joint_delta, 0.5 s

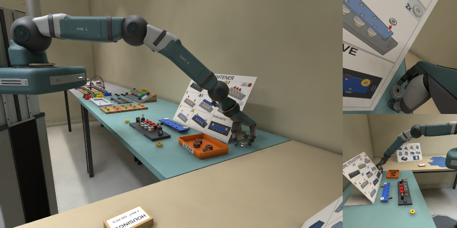R joints -11 81 50 12 0, 791 154 16, 0 0 -100, 98 19 0, 24, tips 15 20 124, 15 74 125, 6 43 75. Torso joints 730. Base. Camera 631 -688 331, -14 96 -24, 99 15 0

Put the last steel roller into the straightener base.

R500500500500500486t500509500i500490500m500500499 B500500500
